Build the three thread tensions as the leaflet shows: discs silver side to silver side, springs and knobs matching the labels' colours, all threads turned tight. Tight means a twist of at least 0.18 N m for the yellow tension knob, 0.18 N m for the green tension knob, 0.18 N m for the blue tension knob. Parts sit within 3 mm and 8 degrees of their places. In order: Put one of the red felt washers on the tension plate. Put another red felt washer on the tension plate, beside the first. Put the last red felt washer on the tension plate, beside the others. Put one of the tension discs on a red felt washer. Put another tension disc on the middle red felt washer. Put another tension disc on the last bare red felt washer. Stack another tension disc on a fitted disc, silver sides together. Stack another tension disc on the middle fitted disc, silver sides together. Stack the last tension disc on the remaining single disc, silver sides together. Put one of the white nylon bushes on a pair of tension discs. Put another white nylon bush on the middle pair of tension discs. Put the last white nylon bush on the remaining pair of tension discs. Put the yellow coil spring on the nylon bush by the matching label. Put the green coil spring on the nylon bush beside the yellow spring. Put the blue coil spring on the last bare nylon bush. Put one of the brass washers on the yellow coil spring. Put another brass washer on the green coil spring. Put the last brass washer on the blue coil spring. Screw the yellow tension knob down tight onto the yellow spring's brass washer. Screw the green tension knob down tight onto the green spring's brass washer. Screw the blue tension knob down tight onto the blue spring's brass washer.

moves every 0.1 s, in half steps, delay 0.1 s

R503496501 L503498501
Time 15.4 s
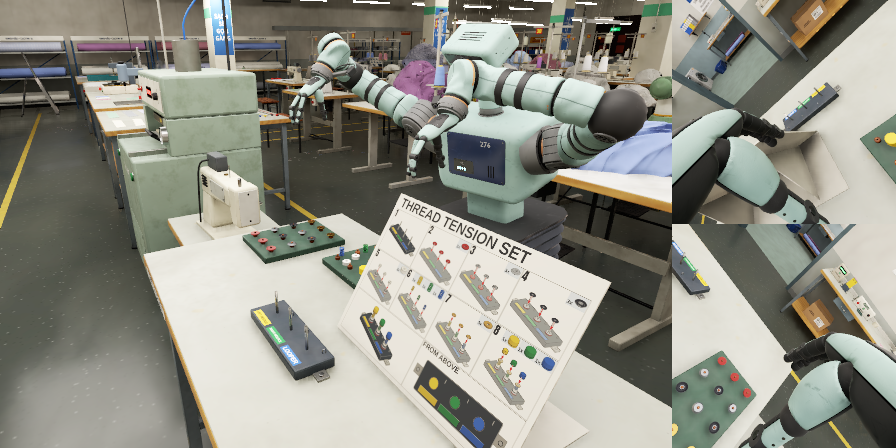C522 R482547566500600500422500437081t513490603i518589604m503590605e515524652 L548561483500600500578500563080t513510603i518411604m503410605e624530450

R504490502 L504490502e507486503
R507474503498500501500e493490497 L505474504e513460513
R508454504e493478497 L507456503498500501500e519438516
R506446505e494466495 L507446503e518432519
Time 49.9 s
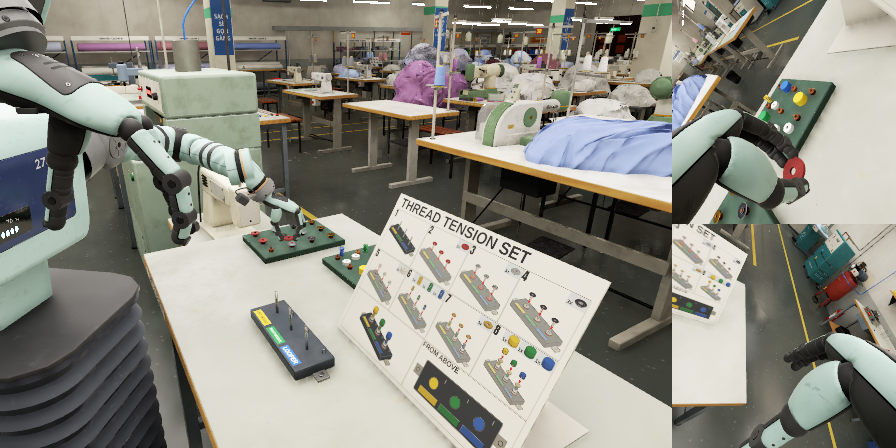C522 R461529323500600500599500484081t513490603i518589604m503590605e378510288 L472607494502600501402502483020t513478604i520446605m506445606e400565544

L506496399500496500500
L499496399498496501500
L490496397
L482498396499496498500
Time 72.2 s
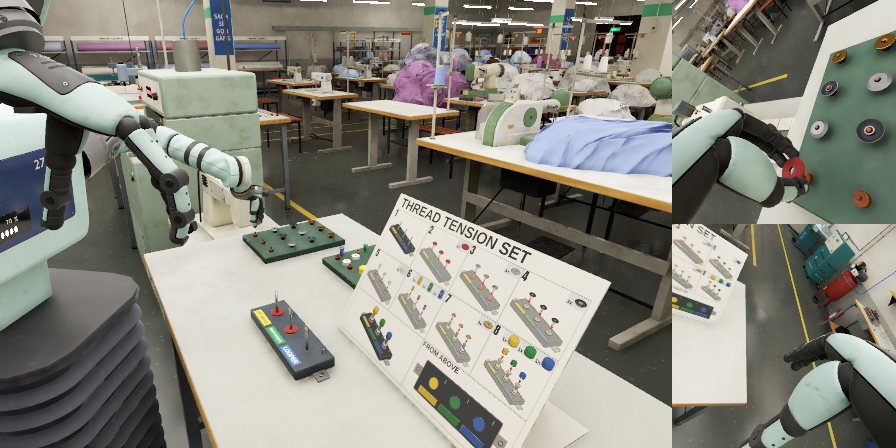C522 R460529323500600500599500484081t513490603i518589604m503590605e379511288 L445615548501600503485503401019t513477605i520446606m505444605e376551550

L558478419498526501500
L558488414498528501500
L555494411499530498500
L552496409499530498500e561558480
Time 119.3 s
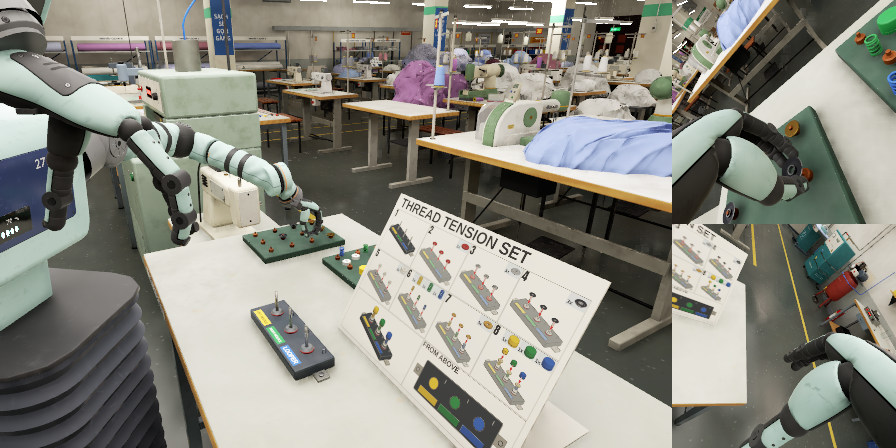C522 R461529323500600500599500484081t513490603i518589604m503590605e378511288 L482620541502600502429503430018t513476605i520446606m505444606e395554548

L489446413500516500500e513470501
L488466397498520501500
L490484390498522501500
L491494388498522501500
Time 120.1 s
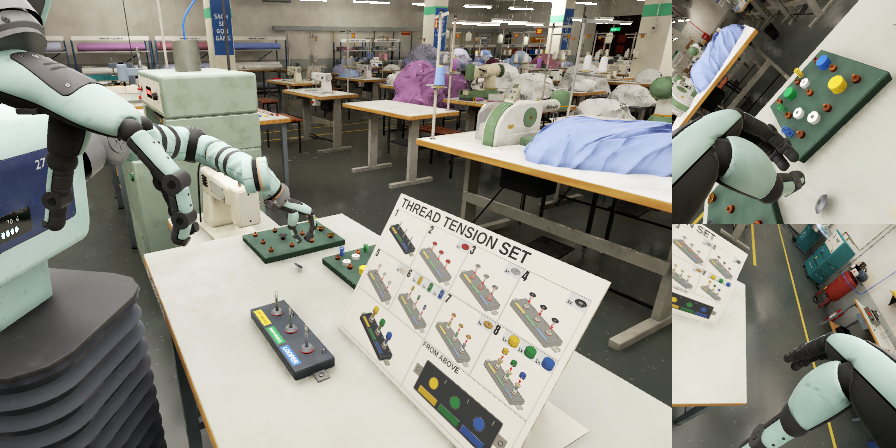C522 R461529323500600500599500484081t513490603i518589604m503590605e379511288 L478611497502600502412503453007t513469603i519449605m505449604e408564541

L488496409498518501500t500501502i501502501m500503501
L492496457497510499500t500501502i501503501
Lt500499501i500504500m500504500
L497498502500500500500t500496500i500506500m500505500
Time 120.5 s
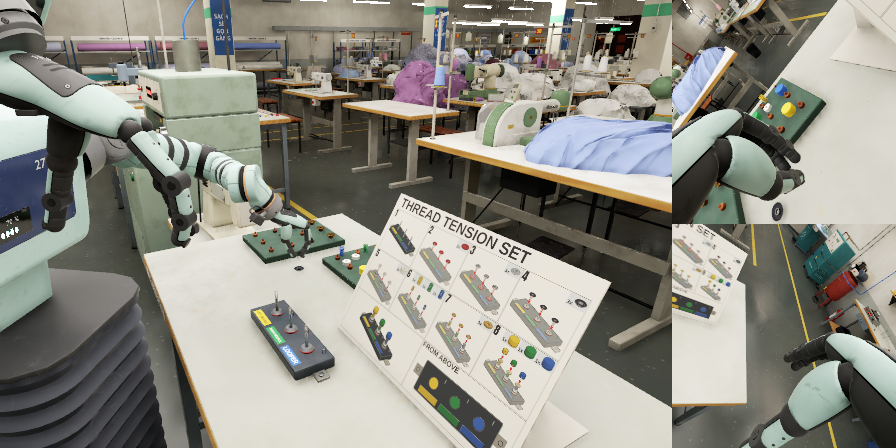C522 R461529323500600500599500484081t513490603i518589604m503590605e378511288 L477611482503600501407503463005t513469605i520452606m505451605e413570537

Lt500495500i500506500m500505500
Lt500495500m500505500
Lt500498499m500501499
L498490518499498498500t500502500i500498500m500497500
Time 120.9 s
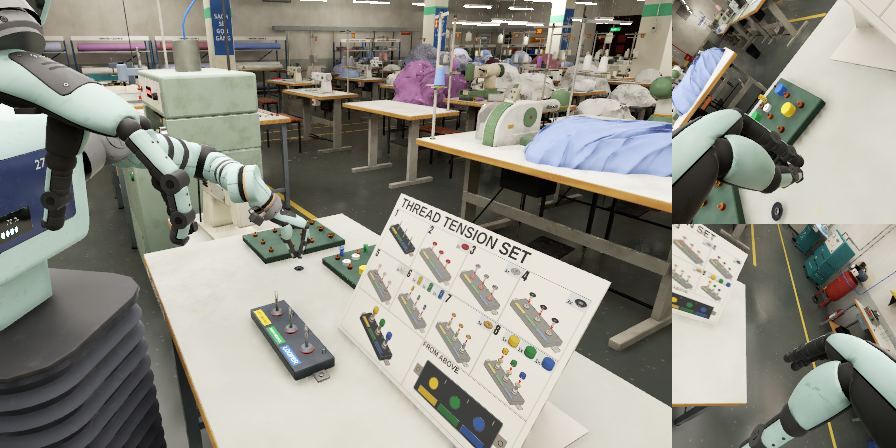C522 R460529323500600500599500484081t513490603i518589604m503590605e378511288 L477611482502600501407503462000t513465605i520457606m505457605e414570537

L494482545499496498500t500510500i500493500m500489500
L492486573495490496500t500517500i501483500m500483500
L491496596489482495500t500516500i501483500m500485500
L491524596489480495500i499487499
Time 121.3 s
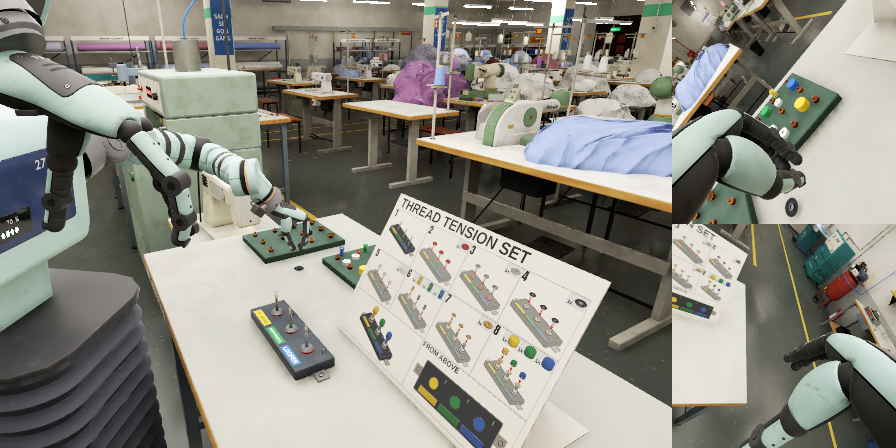C522 R461529323500600500599500484081t513490603i518589604m503590605e378511288 L476609494504600498410503457018t513476605i521447606m505444605e403559545

L493554582491480494500
L496572554491480494500
L496576527491482494500i500499500
L498564511495488496500
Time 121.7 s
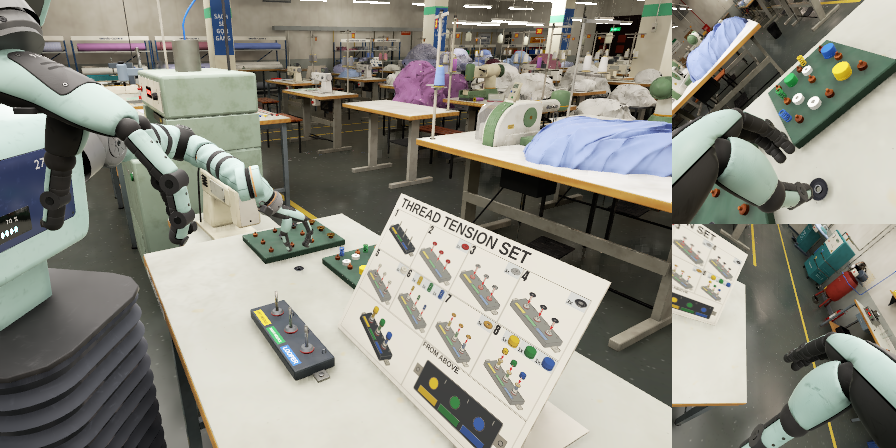C522 R460529323500600500599500484081t513490603i518589604m503590605e379511288 L475621509509599491417502444033t513483605i520438605m505438605e394564546

L497544502
L497522499
hold
hold
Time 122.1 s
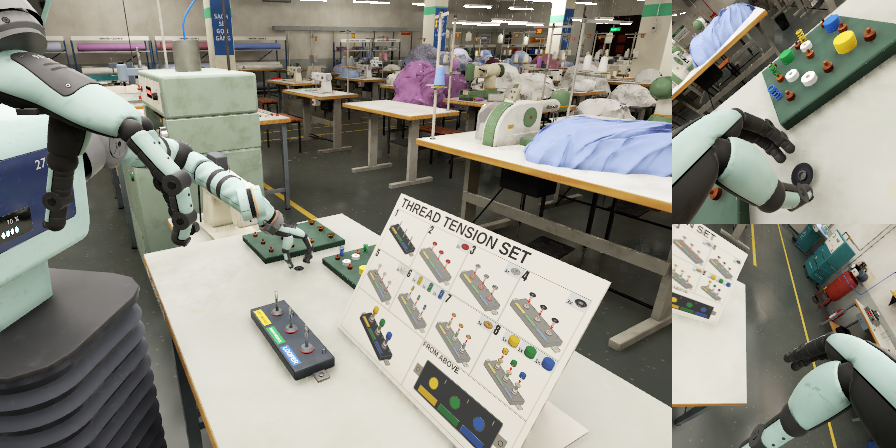C522 R461529323500600500599500484081t513490603i518589604m503590605e378511288 L475630510510599490419503441034t513484605i520437605m505438605e393569545

hold
Lt500502500i500498501m500501499
Lt500508501i498490502m499511493
Lt500518501i496481501m499523478
Lt500523499i494479498m500523468
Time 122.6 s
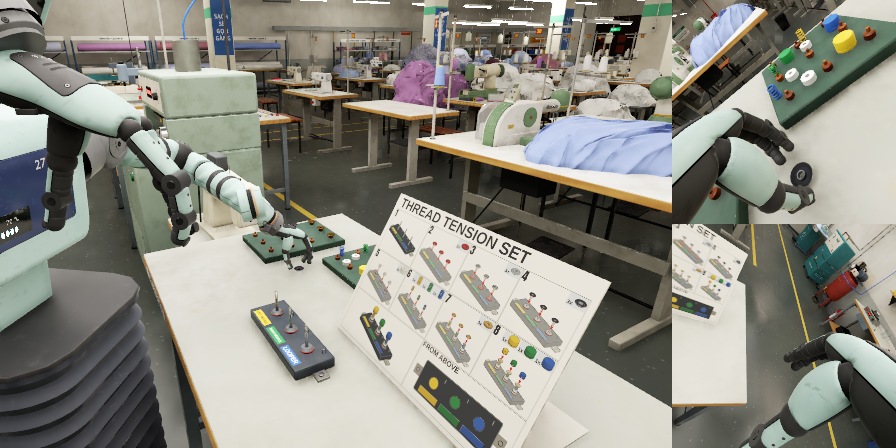C522 R461529323500600500599500484081t513490603i518589604m503590605e379511288 L475630510510599490419503441041t513492606i518426607m504450596e393569545

Lt500519497i495485496m501512470
Lm501502482
Lm501501492
Lm500501495
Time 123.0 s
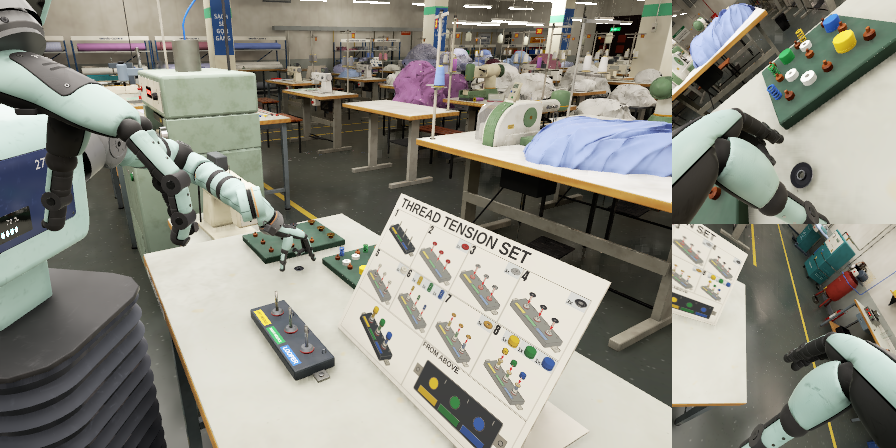C522 R461529323500600500599500484081t513490603i518589604m503590605e378511288 L475630510510599490419503441059t513510603i513415605m505462566e393569545

Lm500501496
Lt500491500i499504499
Lt500487497i499510493
Lt500484490i500512490
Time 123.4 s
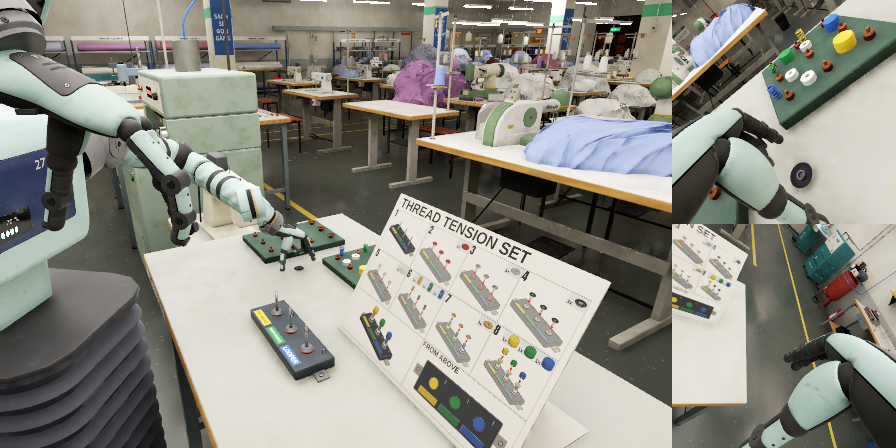C522 R461529323500600500599500484081t513490603i518589604m503590605e378511288 L475630510510599490419503441048t513503603i513421604m505463562e393569545

Lt500487488i500511487
Lt501489491i501509492
Lt500496498i500499500
Lt500498500i500501500m500500498
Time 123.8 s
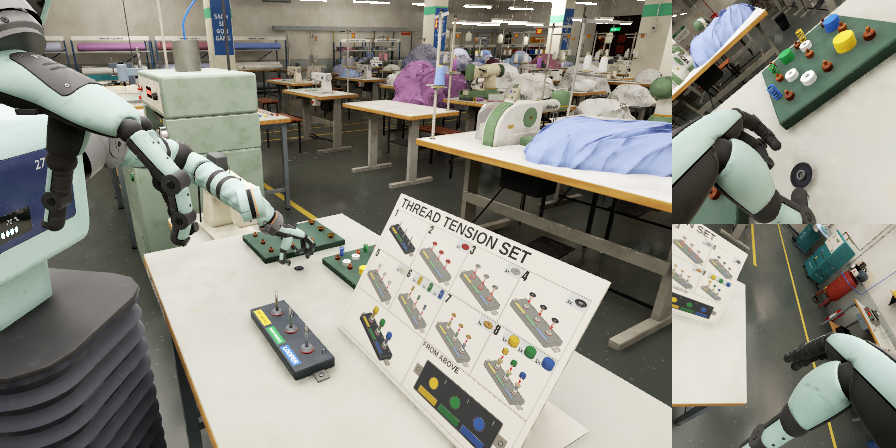C522 R461529323500600500599500484081t513490603i518589604m503590605e378511288 L475630510510599490419503441029t513488593i513431594m505463562e393569545

Lt500496498i500502498m500501500
Lt500499498i500502497m500500501
Lt500498498i500502498m500500501
Lt500500499i500501500
Lt500498500i500504500m500500499
Lt500497500i500504500m500500497
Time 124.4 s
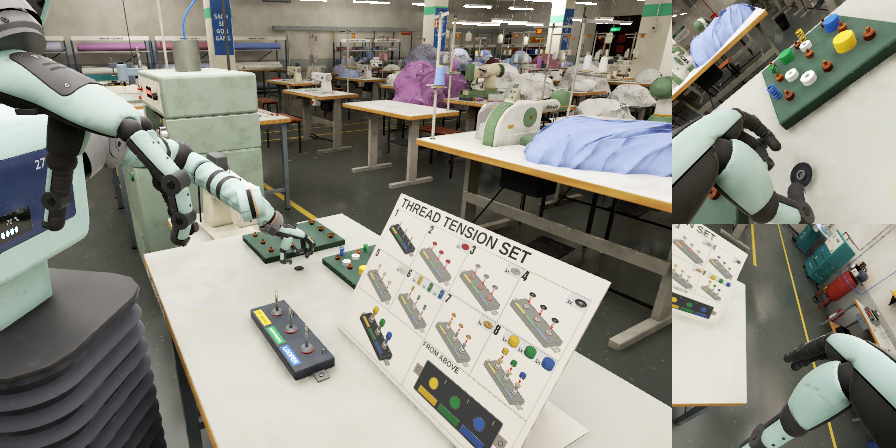C522 R461529323500600500599500484081t513490603i518589604m503590605e378511288 L475630510510599490419503441024t513486590i513434591m505463562e393569545

Li500504499
Lt501500500i500500501m500500501
Lt500500499i500502500m500500502
Lt500501500i500499500m500500502
hold
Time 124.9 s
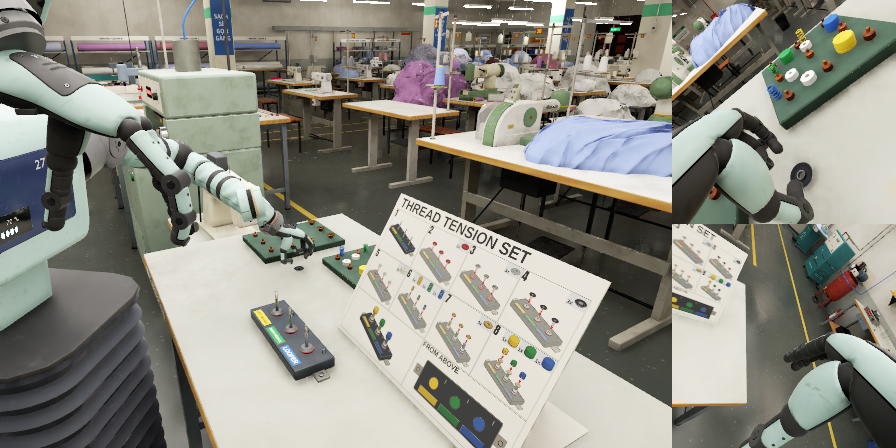C522 R461529323500600500599500484081t513490603i518589604m503590605e378511288 L475630510510599490419503441021t513484590i514438591m505463562e393569545

Li500499500
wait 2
L497512499
L498526497
L498524497
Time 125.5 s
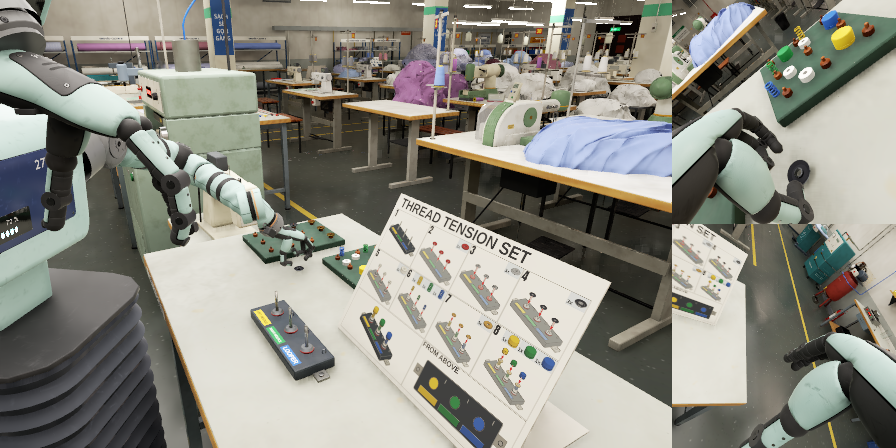C522 R460529323500600500599500484081t513490603i518589604m503590605e378511288 L475633510510599490419503441021t513484590i514437591m505463562e393571544

L499516498
hold
hold
L497498499
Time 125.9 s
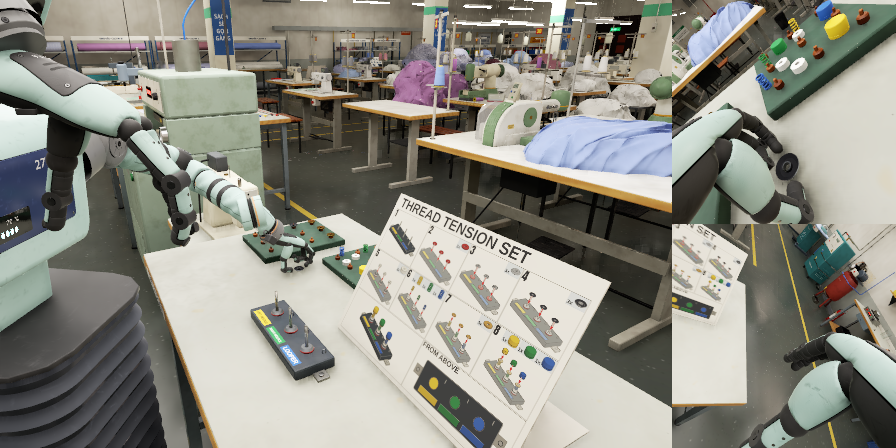C522 R461529323500600500599500484081t513490603i518589604m503590605e378511288 L475636509510599490419503441021t513484590i514437591m505463562e393573543

hold
hold
hold
L500498500
Lt500499500
hold
hold
hold
L498498501
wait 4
L498500501t501500501
hold
Lt500500501
hold
Lt500501501
hold
L498500501498500501500
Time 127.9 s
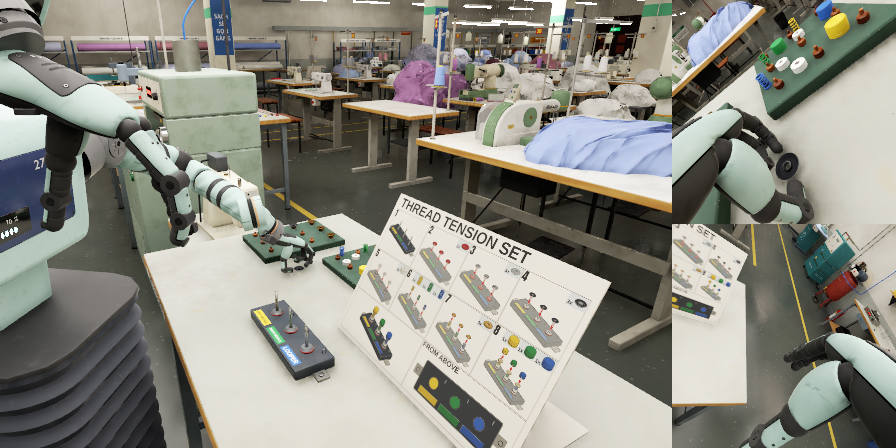C522 R460529323500600500599500484081t513490603i518589604m503590605e379511288 L475636510510599490419503441020t514484590i514437591m505463562e393573543

L498500501498500504500t500501501
L500500500498500504500
L500500500498500501500
Lt500501501
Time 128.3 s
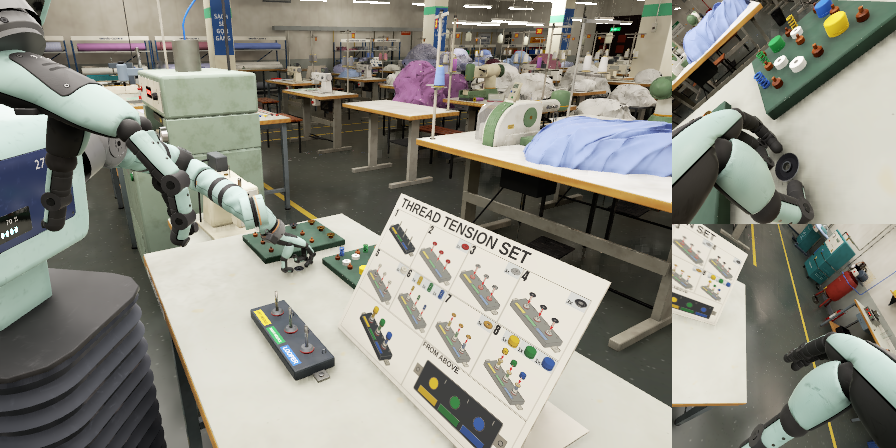C522 R460529323500600500599500484081t513490603i518589604m503590605e379511288 L475636510508599489419500441021t513484591i514437591m505463562e394573543

hold
hold
L498500501498500501500
L498500501498500504500
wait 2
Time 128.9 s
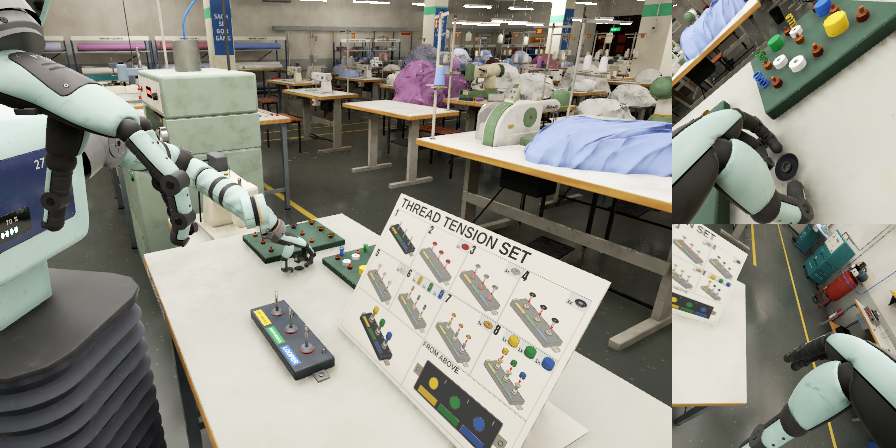C522 R460529323500600500599500484081t513490603i518589604m503590605e379511288 L475636510506599488419498441021t513484591i514438591m505463562e394572543

Lt500497500i500502500
Lt501495500i501505501
hold
Li500505501
Lt500498500i500505500
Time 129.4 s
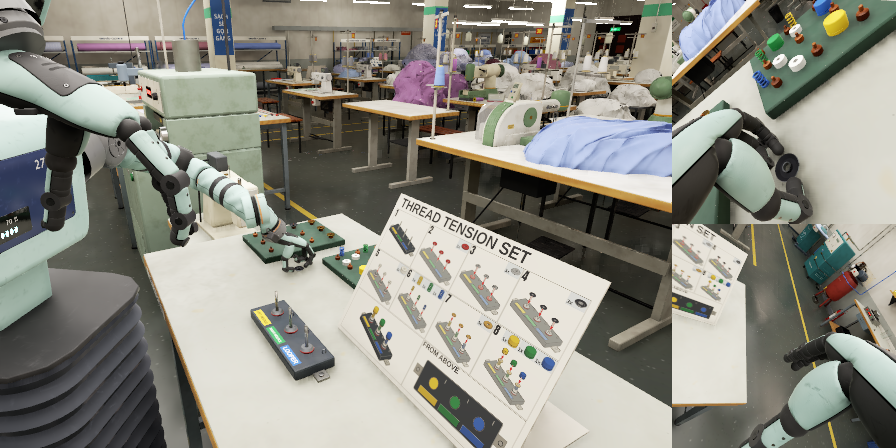C522 R460529323500600500599500484081t513490603i518589604m503590605e379511288 L475636510506599488419498441015t514480591i515442592m505463562e394572543

Lt500498500i500505500
Lt500498500i501505500
Lt500501499i500501499
Lt500498498i501503498m500500498
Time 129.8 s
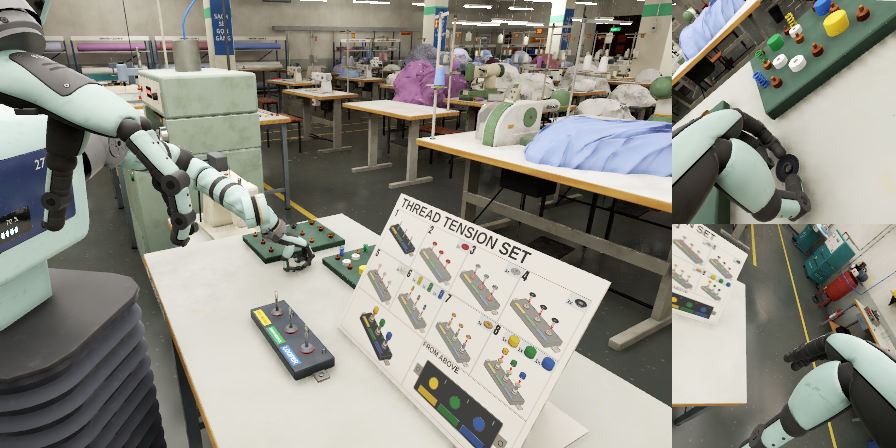C522 R460529323500600500599500484081t513490603i518589604m503590605e379511288 L475636510506599488419498441011t514479591i515446592m505463562e394572543

Lm500500497
Lt500496499i500503499
Li500504499m500500497
hold
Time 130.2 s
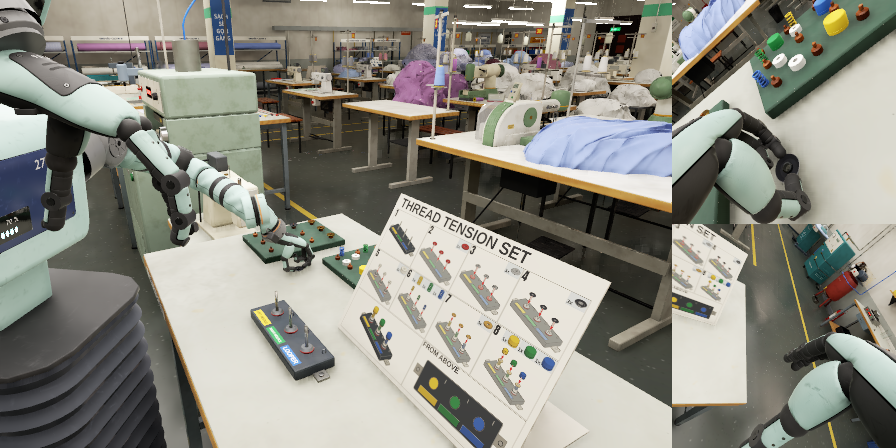C522 R460529323500600500599500484081t513490603i518589604m503590605e379511288 L475636510506599488419498441011t515478590i515445591m505463559e394572543

Lm500500497
Lt500498499
hold
L497492499m500500498
L497484499
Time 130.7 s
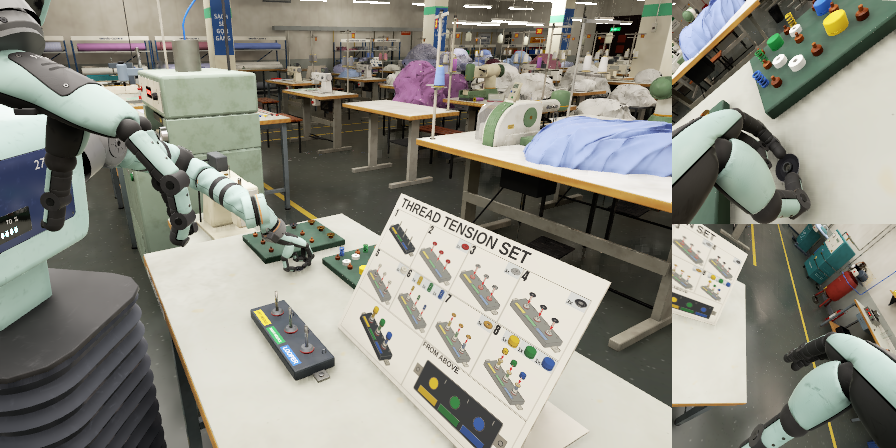C522 R460529323500600500599500484081t513490603i518589604m503590605e379511288 L475636510506599488419498441011t515478590i514445592m505463556e394572543

L498480501
L498480501
L497478499
L497476499
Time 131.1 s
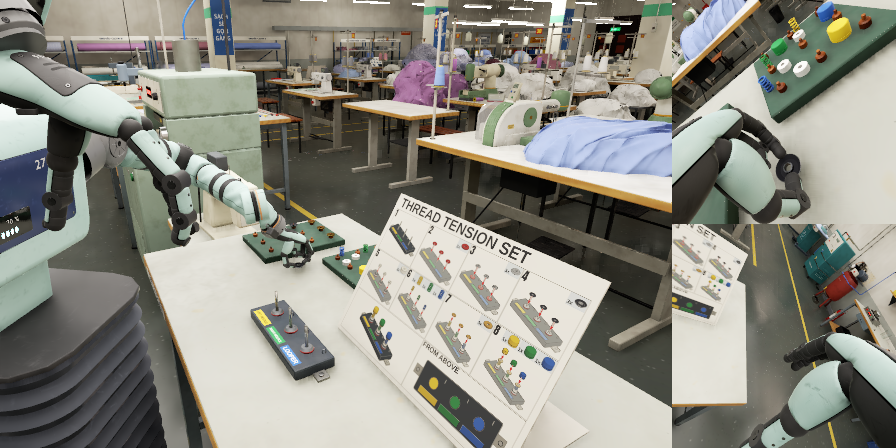C522 R461529323500600500599500484081t513490603i518589604m503590605e378511288 L475632510506599488419498441011t515478591i515445592m505463555e394569544

L499466498e507474507
L498454494499502498500
L497444485495506496500
L494438473492510496500
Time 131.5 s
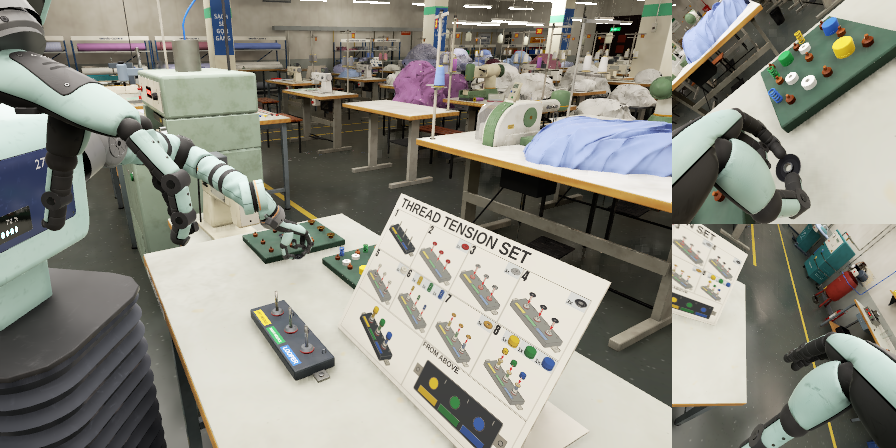C522 R461529323500600500599500484081t513490603i518589604m503590605e378511288 L475624509507599487419498442011t515478591i515445592m505463555e395562546

L493442458491514494500
L492454445488514493500
L490468436488514493500
L490478432490514492500
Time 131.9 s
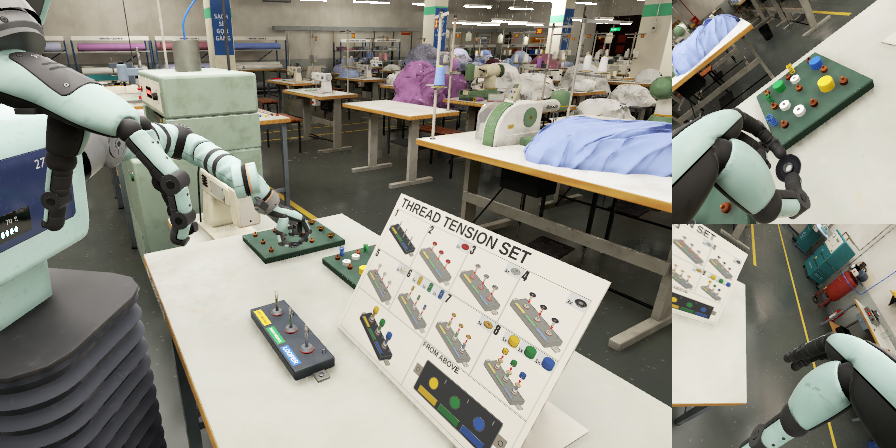C522 R460529323500600500599500484081t513490603i518589604m503590605e378511288 L473613498510597479413498450011t515478591i515445592m505463555e395559547

L490488429490514492500
L492494428488514493500
L491496426488514493500
L489498427488514493500
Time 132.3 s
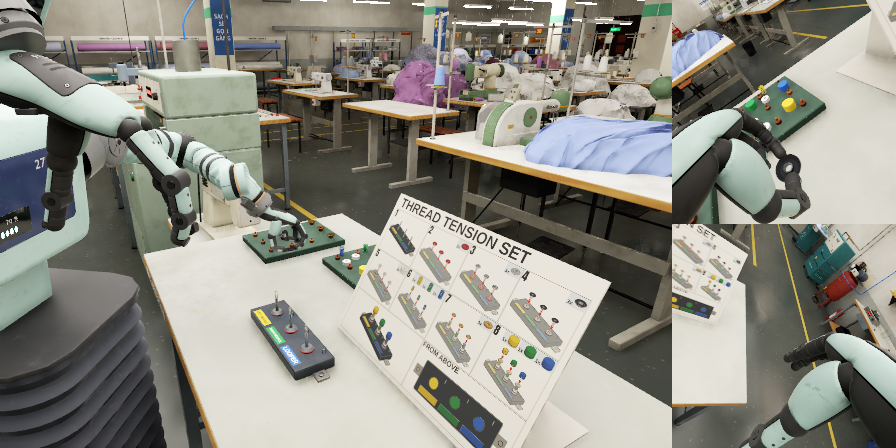C522 R461529323500600500599500484081t513490603i518589604m503590605e378511288 L472611482512595471408500460011t515478591i515445592m505463555e398568544

L490498429488514493500
L490500429488514493500
L489500427490516492500
L490500429491514494500
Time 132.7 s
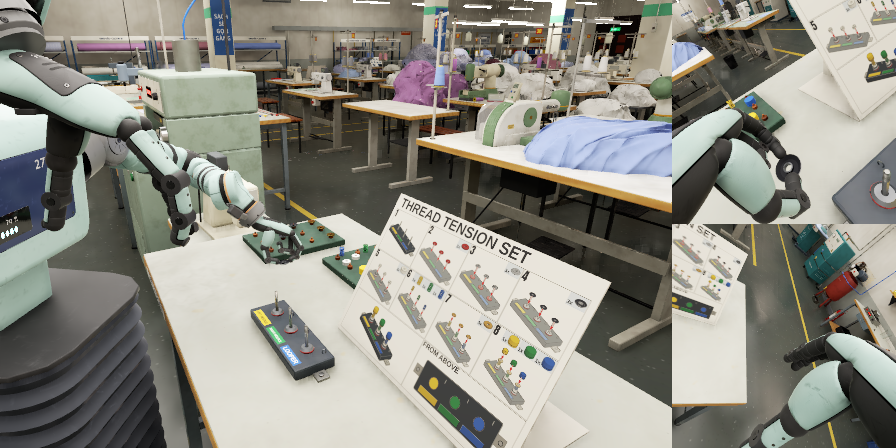C522 R461529323500600500599500484081t513490603i518589604m503590605e378511288 L470612466513591462405501470011t515478591i515445592m505463555e402578538

L491500434492510496500
L494502441
L493506458497502499500e518528473
L494508477
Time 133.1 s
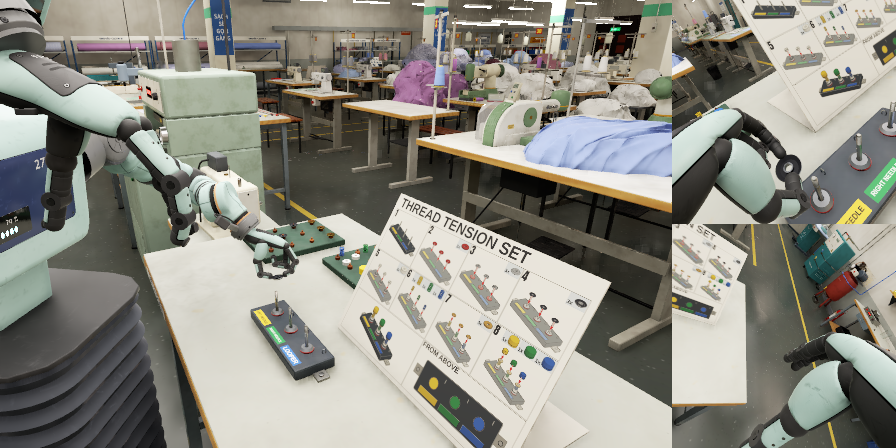C522 R461529323500600500599500484081t513490603i518589604m503590605e378511288 L469613452513589457403503476010t515478591i515445592m505463555e406587530

L496504491
hold
hold
hold
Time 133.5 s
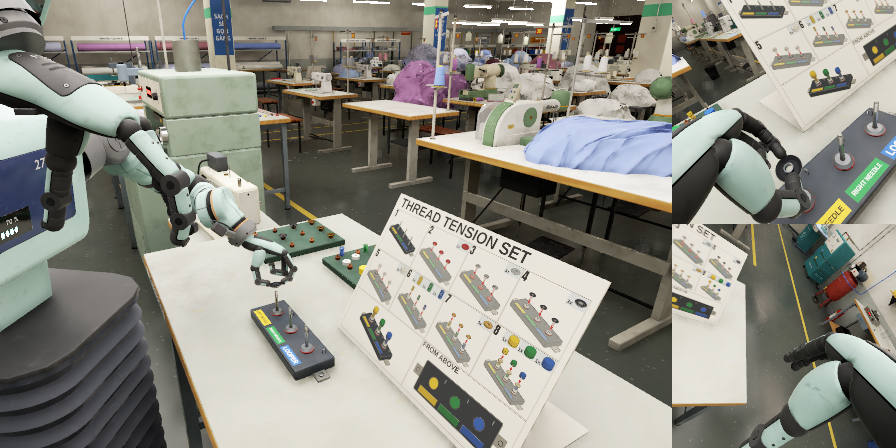C522 R460529323500600500599500484081t513490603i518589604m503590605e378511288 L468614450513589457403503476010t515478591i515445592m505463555e407588529

L499506503507502510500
L498512501512504518500
L500506500511504512500
hold
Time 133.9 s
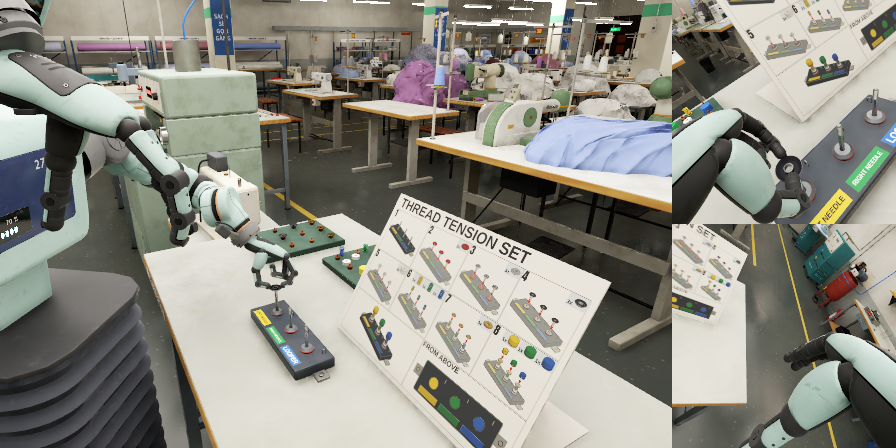C522 R461529323500600500599500484081t513490603i518589604m503590605e378511288 L468616450505592462403496478010t515478591i515446592m505463555e411587528

hold
hold
L496500501497498495500
L496502501493498490500
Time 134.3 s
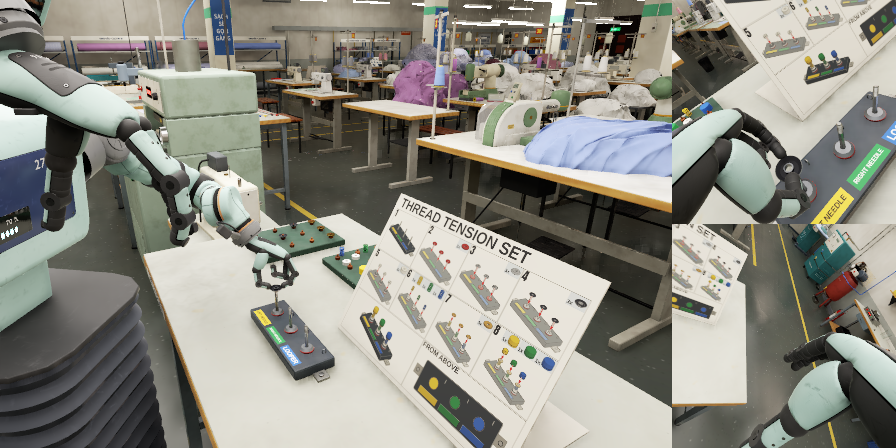C522 R460529323500600500599500484081t513490603i518589604m503590605e378511288 L468616450506592462403497477010t515478591i515445592m505463555e410587528

L498506501
L498508501t499499499m500499500
hold
L498500501
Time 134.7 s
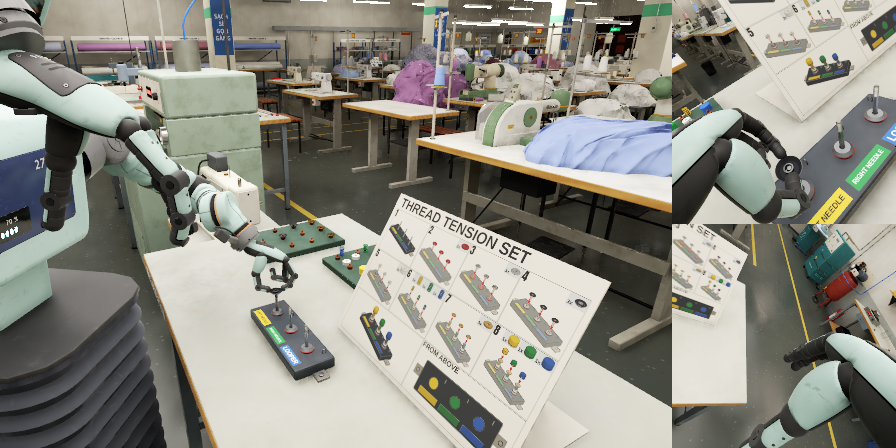C522 R460529323500600500599500484081t513490603i518589604m503590605e378511288 L468618450509591460403499477011t514478591i515446592m505463554e408588528

Lm500500501
Lt499500500i500503499
L497500499m500501502
L499510498
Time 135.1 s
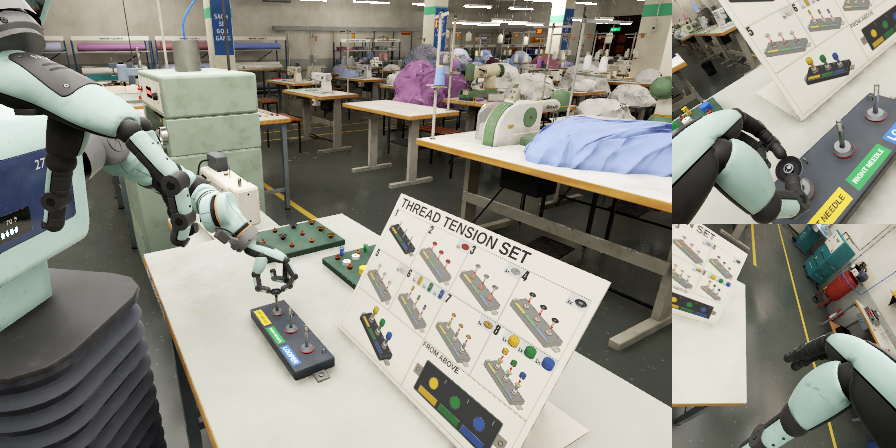C522 R461529323500600500599500484081t513490603i518589604m503590605e378511288 L468618450509591460403499477011t514478591i515446591m505463556e407588528

L499522498
L498532501
L498536501
L498528501
